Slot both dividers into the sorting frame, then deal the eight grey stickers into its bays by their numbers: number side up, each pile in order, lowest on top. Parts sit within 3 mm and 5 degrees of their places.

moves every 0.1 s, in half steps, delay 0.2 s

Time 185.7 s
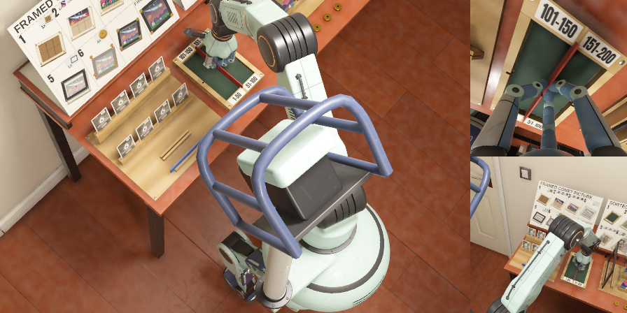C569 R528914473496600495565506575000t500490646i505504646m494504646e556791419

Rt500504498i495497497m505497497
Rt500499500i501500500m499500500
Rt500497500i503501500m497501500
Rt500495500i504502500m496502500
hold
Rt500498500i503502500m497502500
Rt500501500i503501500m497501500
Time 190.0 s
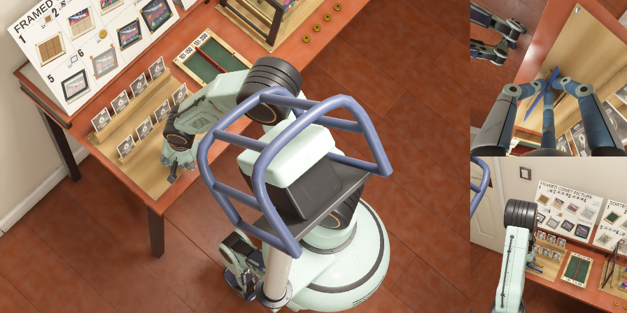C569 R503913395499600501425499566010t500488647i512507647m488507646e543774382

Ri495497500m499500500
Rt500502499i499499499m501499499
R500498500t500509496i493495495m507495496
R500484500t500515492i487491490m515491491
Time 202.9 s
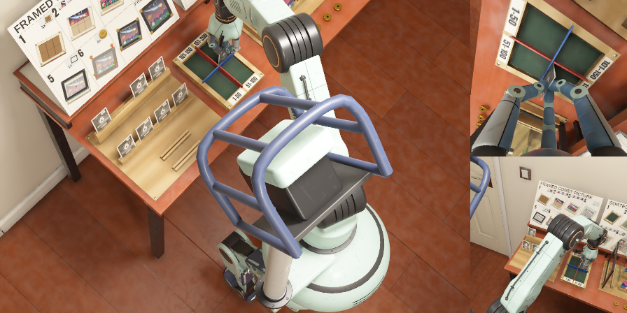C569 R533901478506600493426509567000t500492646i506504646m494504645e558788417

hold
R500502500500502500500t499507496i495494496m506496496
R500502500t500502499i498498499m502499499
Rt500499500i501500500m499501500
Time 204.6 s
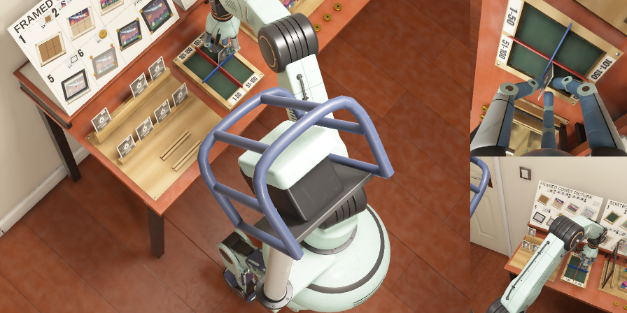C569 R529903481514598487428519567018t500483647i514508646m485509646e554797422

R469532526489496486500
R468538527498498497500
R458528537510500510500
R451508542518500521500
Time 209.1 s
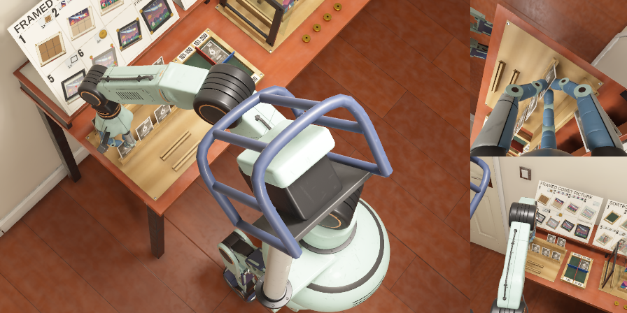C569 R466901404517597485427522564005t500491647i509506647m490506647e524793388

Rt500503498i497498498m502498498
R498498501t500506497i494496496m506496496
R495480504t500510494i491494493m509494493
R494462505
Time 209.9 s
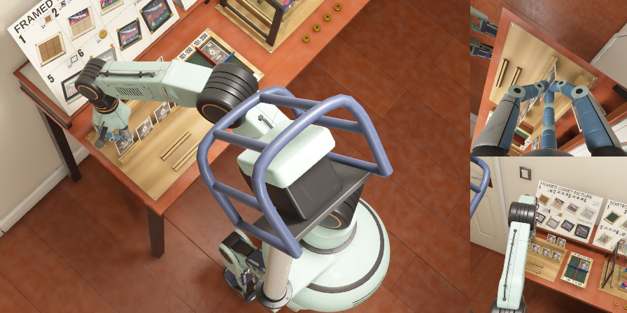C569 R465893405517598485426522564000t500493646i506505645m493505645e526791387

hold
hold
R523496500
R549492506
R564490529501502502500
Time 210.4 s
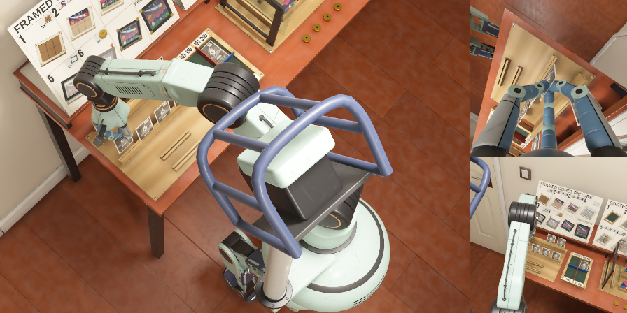C569 R465892405517597485426522564000t500493646i506504646m493505645e527789387

R569492556501502502500i493492495m507493496
R570492573501500502500
R566494575502500503500
R566494575
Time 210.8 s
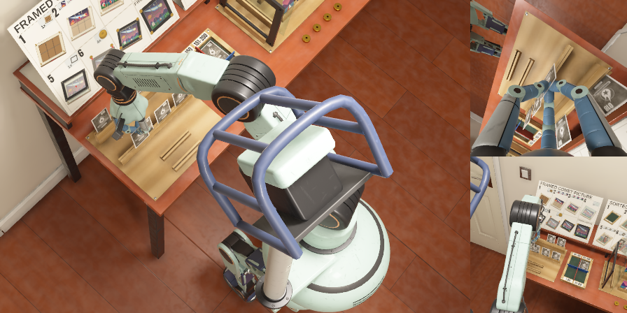C569 R479891413515598486427521565000t500492646i506504646m493504645e536782390

R568494577503500500500
R566494578503500500500
R564496575504500502500
R565496576
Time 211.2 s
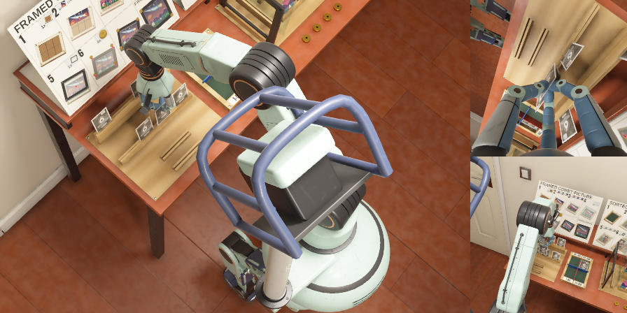C569 R494889430513598487426519565000t500492646i506504646m493504646e544779396

R566496578502500503500
R563498578
R564498579504500502500
R564500579
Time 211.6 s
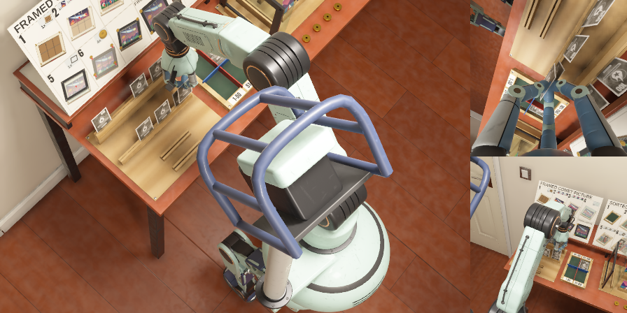C569 R509888449511599488426516565000t500492646i506504646m493504646e551779401

R563500578503500500500
R563502578502500503500
R562506576i493492495m506493496
R555514566503502500500
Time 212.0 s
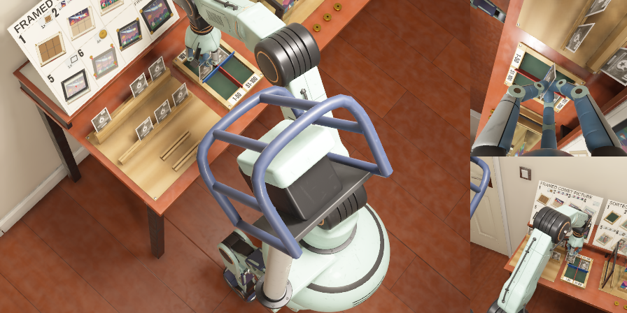C569 R522888464510599490426514566000t500492646i506504646m493504646e556781408

R540526550503502500500
R522538529503500500500
R510548513
R502542503
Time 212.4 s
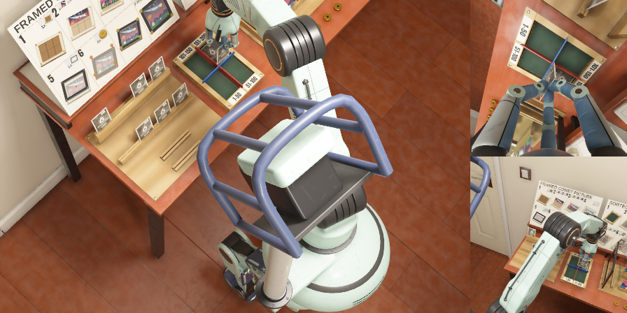C569 R532892477508599491426512566000t500492646i506504646m493504646e558786416

R500532500
R499518498
hold
hold
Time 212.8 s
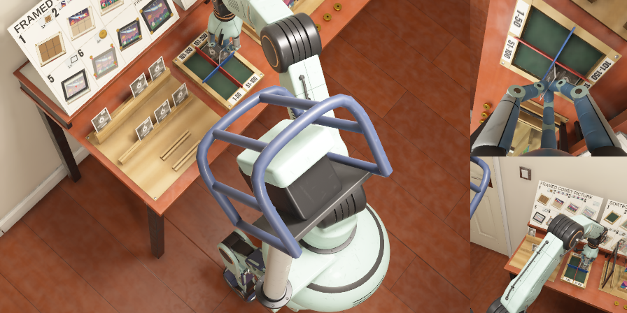C569 R533901477509599491426512566000t500492646i506504646m493504646e557789418

Ri494492495m505493495
hold
R498500501502500499500
R497500502503498498500
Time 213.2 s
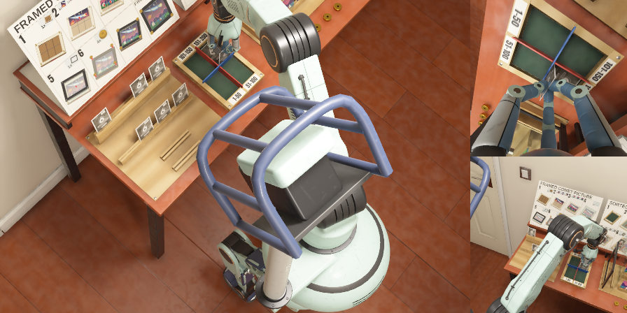C569 R533901477509599491426512566000t500492646i506504646m493504645e557789418

R497502500
R499504498t500507496i496494496m504495497
Rt500503499i499498499m501498499
Rt500499500i501501500m499501500
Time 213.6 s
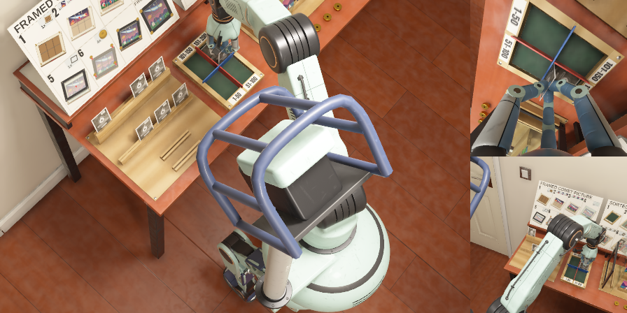C569 R532901477510599493426512566000t500492646i506504646m493504645e557789418

Rt500497500i503502500m497502500
Rt500495500i505502500m496502500
Rt500492500i508504501m494503501
Rt500494500i506503501
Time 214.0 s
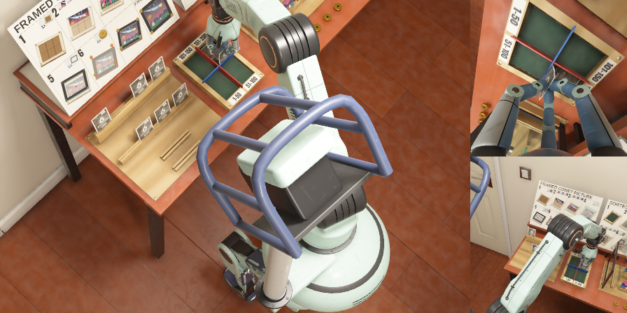C569 R532901477510599493426512566006t500488647i509505646m491506645e557789418

Rt500497500
hold
hold
R501502502m499500500
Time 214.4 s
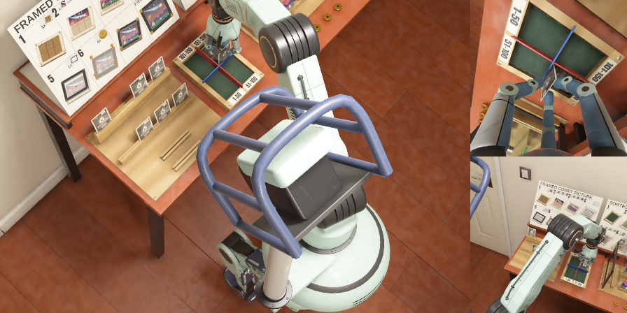C569 R532901477510599493426512566018t500483647i515508647m486508646e557789418

Rt500506500i496497500m504498500
hold
Rt500506500i495497500m504498500
Rt500506500i495498500m504497500
Rt500506500i495498500m504497500
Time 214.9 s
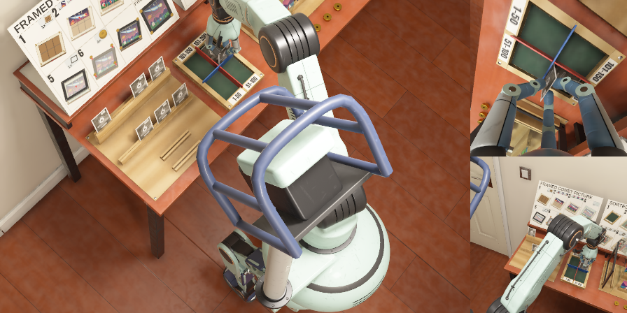C569 R532902478510599493426512566010t500488647i512506647m489507647e557789418

Rt500506500i495497500m504497500
Rt500503498i497498498m503498498
Rt500506496i494495495m507496495
Rt500509494i490493493m510493493
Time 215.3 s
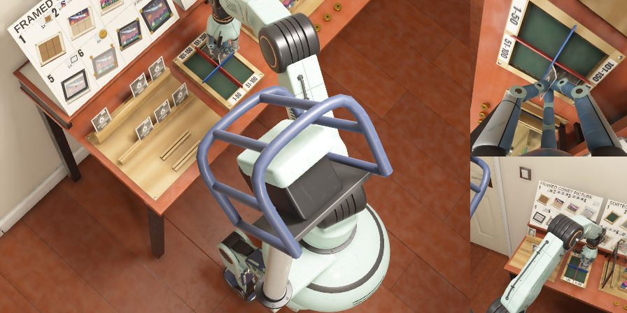C569 R532902478510599493426512566002t500492648i507505648m492505647e557789418

Ri490493493
Rm509494494
hold
hold
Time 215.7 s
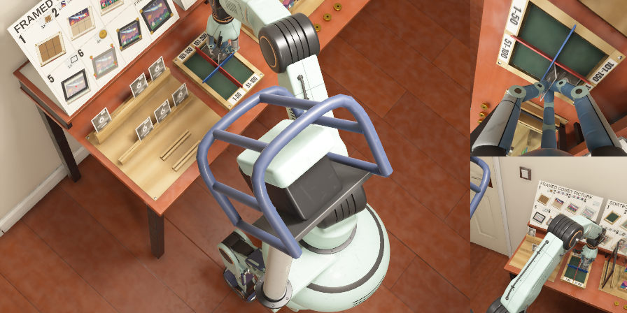C569 R532902478510599493426512566000t500493647i506505646m494505646e557789418

R500496500500500503500
R500494500
R502494499502500503500
R502498499505500504500
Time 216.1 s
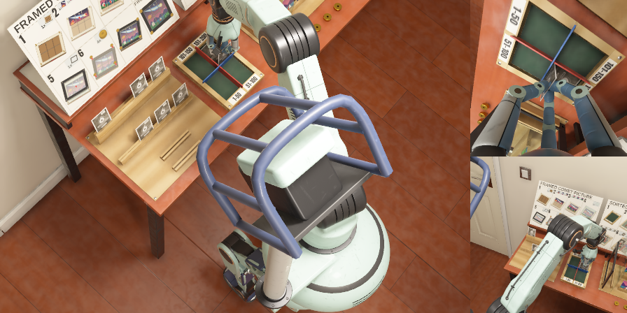C569 R532901478508599493425511566000t500493647i506505646m494505646e557789418

hold
hold
hold
R500502500497498500500
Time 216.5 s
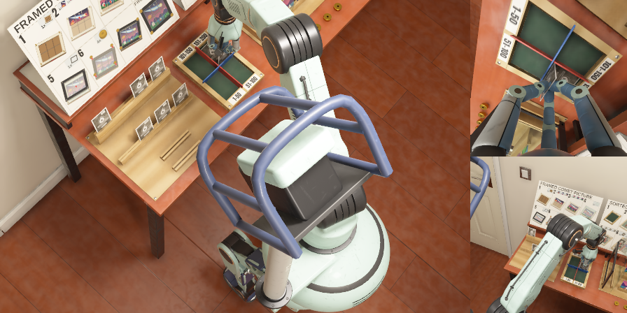C569 R533901478507600495425508566000t500493647i506505646m494505646e558788417

R500504500
R500506500
Rt500506497i493495496m507495496
Rt500502499i498498499m502498499
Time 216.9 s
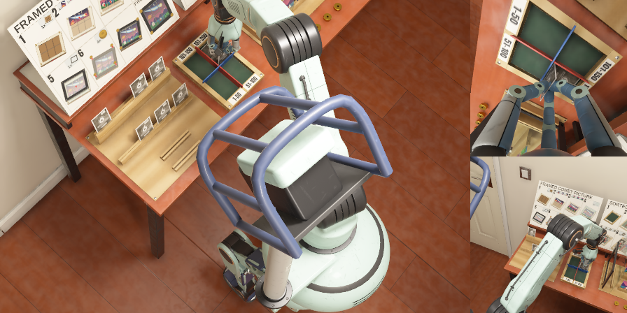C569 R533901478507600494425509565000t500493647i506505646m494505646e558788417

Rt500499500i501501500m499501500
Rt500497500i503502500m497502500
Rt500495500i504502500m496502500
Rt500491499i506503500m494503500
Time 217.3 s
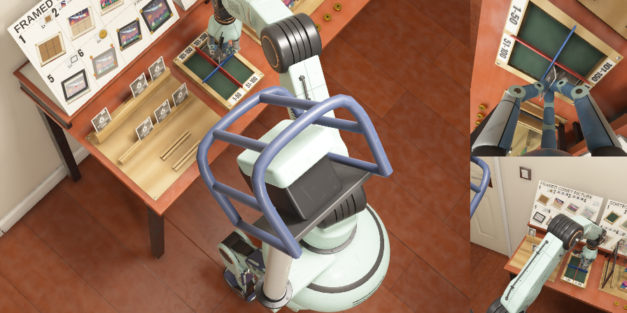C569 R533902477507600494425509565003t500490647i507506646m492506646e558788417

Rt500494500i506502501
Rt500497500m496501501
hold
hold
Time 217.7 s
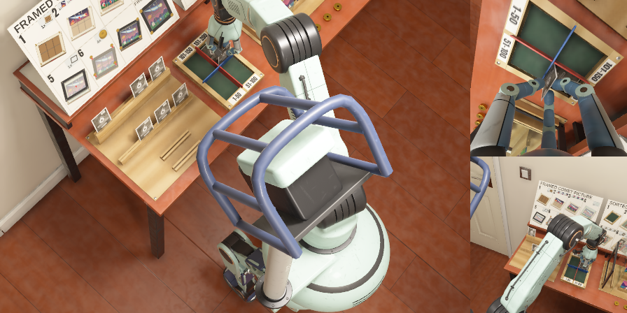C569 R533902477507600494425509565016t500483647i513508647m487508646e558788417

R482506516489500488500i501500500
R464512532479500476500
R459520536478500474500
R464524532483502478500
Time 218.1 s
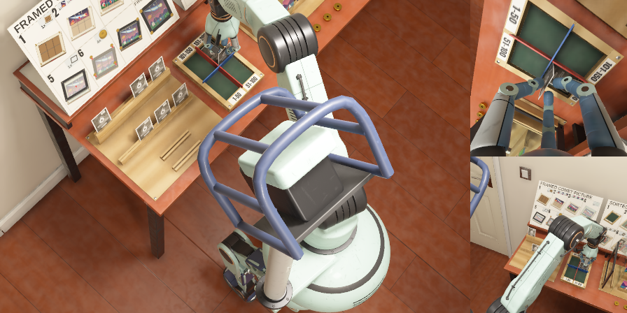C569 R528903481518597484427524564018t500483647i515508647m486508647e553797422

R468532527490502487500
R469540528498500497500
R459528536510500510500
R451508542518500521500
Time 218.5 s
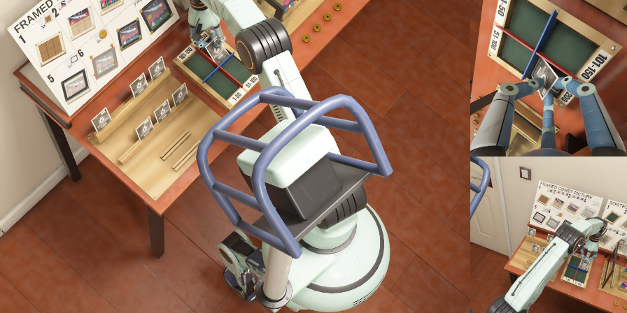C569 R521910488524595479429532563018t500483647i515508647m486508647e546817430

R469478526515500516500
R496458505
R511458492
R513470488
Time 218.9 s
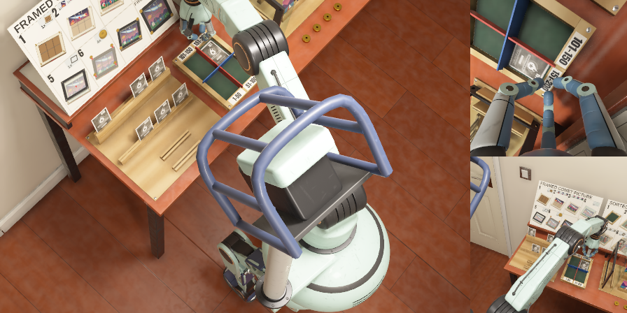C569 R516905492515598487427520565018t500483647i515508647m486508647e547815429

R508486491
R503496498
hold
hold
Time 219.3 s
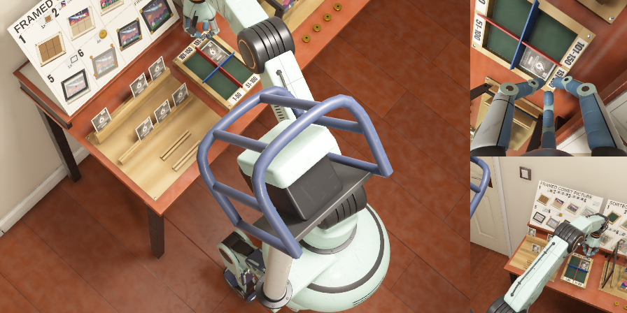C569 R518902490515598487427520565018t500483647i515508647m486508647e548810428

R489488478
R476474455
R466466431
R460466417
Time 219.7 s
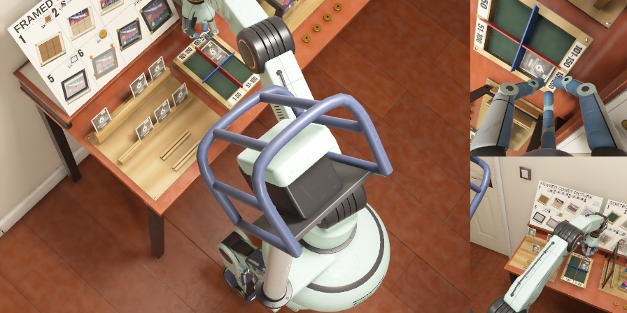C569 R515899484515598487427520565018t500483647i515508647m486508647e547806425

R454468409
R453474408497500500500
R454484405
R452492403496500498500
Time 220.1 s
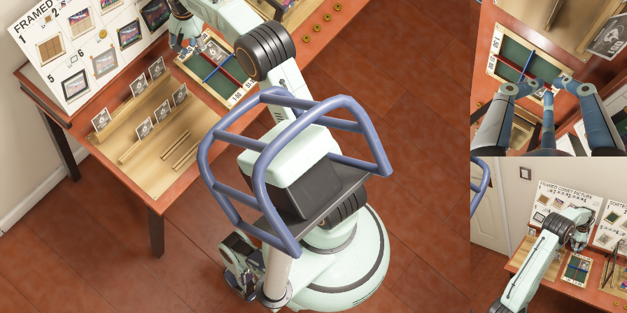C569 R505893465515598487427520565018t500483647i515508647m486508647e544794414

R451496404
R453500408
R454504409
R457504412
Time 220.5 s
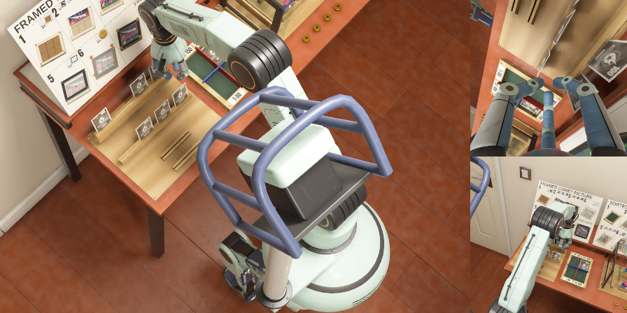C569 R495892444516598486427522564018t500483647i515508647m486508647e541788404

R468504434
R479504458499500498500
R490504480
hold
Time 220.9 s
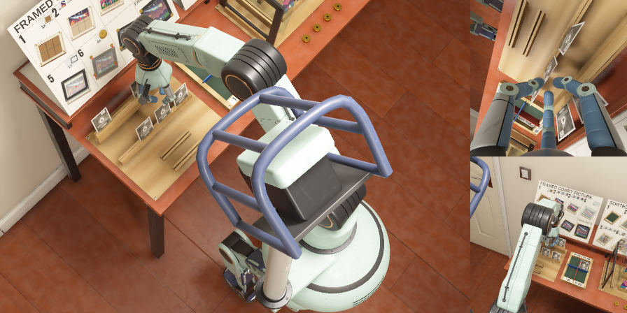C569 R489893432517598486427522564018t500483647i515508647m486508647e538786398

R500500500
hold
R500502500
R503518498
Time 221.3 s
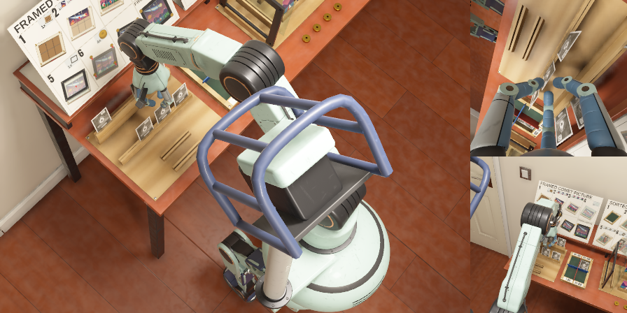C569 R488893431517597485427522564018t500483647i515508647m486508647e537786398

R508532497t500505500i495497500m505497500
R506536498
R505528496t500505500i495497500m505497500
R503514498t500505500i494497500m505497500
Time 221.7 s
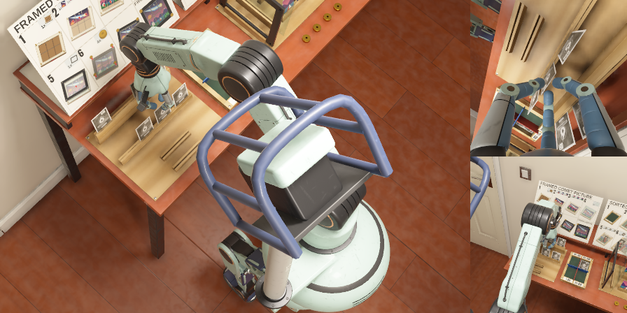C569 R489899431517597485427523564011t500486647i512506647m489506647e536788399

R502504499t500505500i495497500m505497500
Rt500505500i494497500m505497500
Rt500503498i496498497m504498497
Rt500506496i492495494m508495494
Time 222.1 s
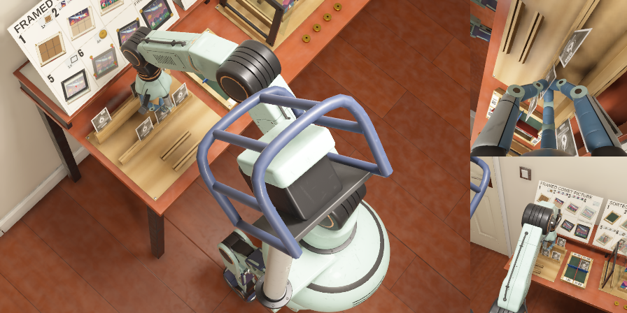C569 R489901430517597485427523564001t500491648i507504648m493504648e536788399

R498498501t500509494i489493491m511493491
R495480504m511494493
R494462505t500508496m511494493
R494460505
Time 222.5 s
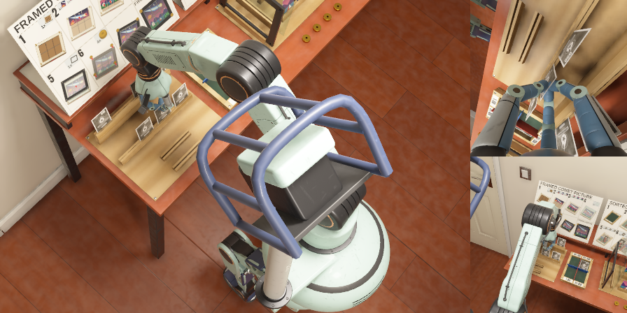C569 R489899431517597485427523564000t500492646i506504646m494504646e536788399

R496470505
R497484502
R498494501
hold
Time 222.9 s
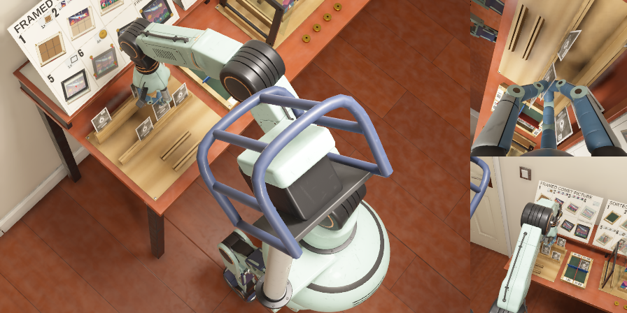C569 R488892432517597485427522564000t500492646i506504646m494504646e537786398

hold
R526494498501500502500
R551488502
R567486530504500505500
R570488563506500508500
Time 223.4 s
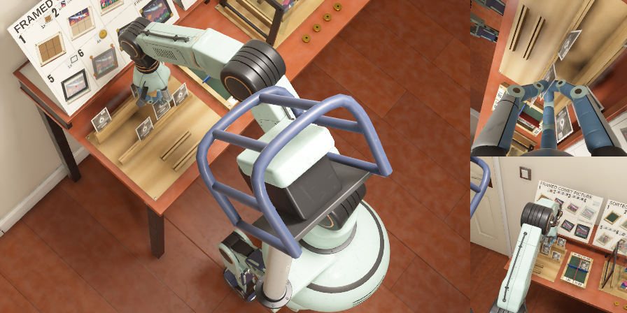C569 R493891432516598486427521565000t500492646i506504646m494504646e541782397

R568488581506500508500
R567490582508500507500
R567494582508500507500
R566500581508500507500
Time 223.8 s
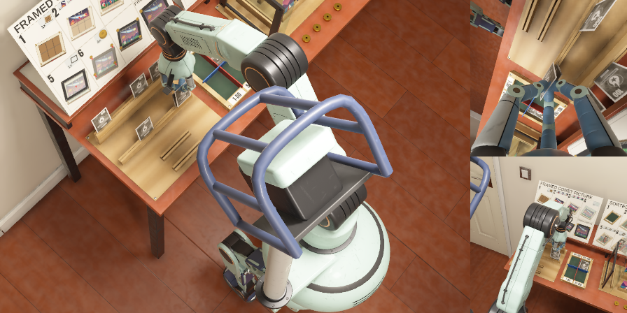C569 R506889445511599490426515565000t500492646i506504646m494504646e550778400

R556510575508500507500
R545522564506500505500
R526538538505500504500
R512548516
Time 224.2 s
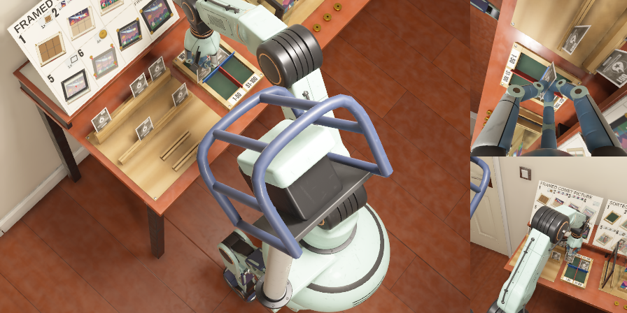C569 R519890462505600494425508566000t500492646i506504646m494504646e556780406

R502546503
R500536500
R500520500
hold
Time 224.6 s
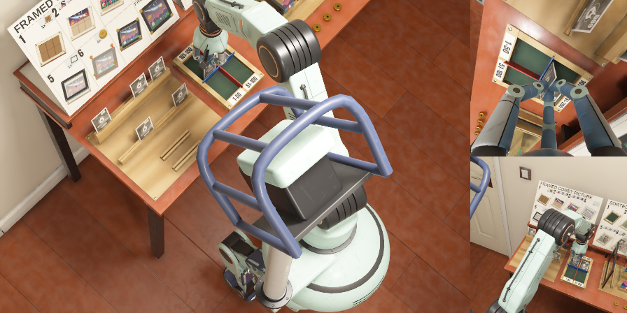C569 R522900466504600496425506566000t500492646i506504646m494504646e554783410

hold
R500500497502500499500
R499502496
R499504498502498499500
